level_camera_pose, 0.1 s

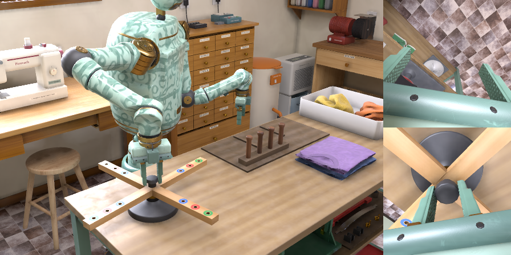R -121 650 1118, 0 100 0, 96 0 27, 34. L 244 817 2018, 0 100 0, 26 0 97, 110. Base. Camera 1552, 0 40 92, 100 0 0
R470663529500600500596500527034 L561704754500600500526500597110 B500500500

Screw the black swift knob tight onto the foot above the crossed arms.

R470662530499600501597501477000 L561704755500600500526500597110
